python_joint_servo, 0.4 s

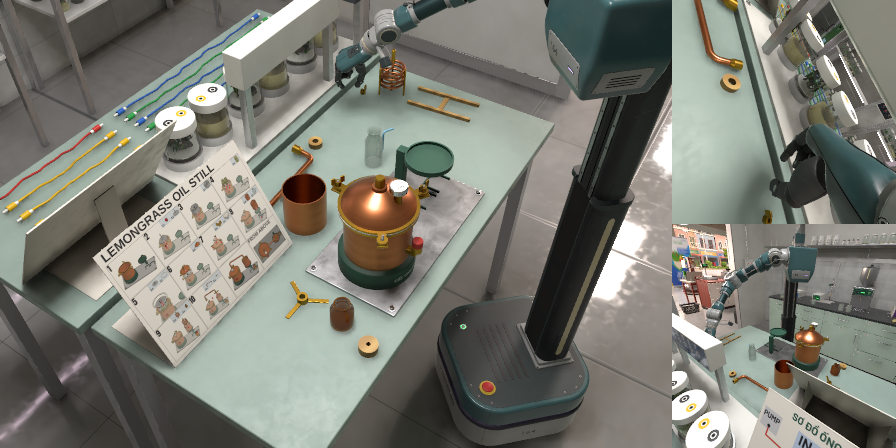R joints -15 62 -8 72 56 -23 -3, 391 -594 88, -6 -22 -97, 99 -10 -3, 16, tips 15 25 125, 15 68 125, 6 44 74, -10 40 66, -22 39 59. Torso joints 896. Base. Camera 745 1028 1250, -13 -67 -73, -98 20 -1
arm.servo_j([-0.266, 1.084, -0.143, 1.249, 0.975, -0.408, -0.052])
arm.gripper.move(0.016)
arm.move_thumb(0.015, 0.025, 0.125)
arm.move_index(0.015, 0.068, 0.125)
arm.move_middle(0.006, 0.044, 0.074)
arm.move_ring(-0.010, 0.040, 0.066)
arm.move_little(-0.022, 0.039, 0.059)
torso.move(0.896)
base.move(0.000, 0.000, 0.000)

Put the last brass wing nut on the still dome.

arm.servo_j([-0.316, 1.005, -0.037, 1.089, 0.841, -0.349, 0.078])
arm.gripper.move(0.017)
arm.move_index(0.015, 0.069, 0.125)
arm.move_ring(-0.010, 0.040, 0.065)
arm.move_little(-0.021, 0.039, 0.059)
base.move(0.000, 0.000, -0.001)
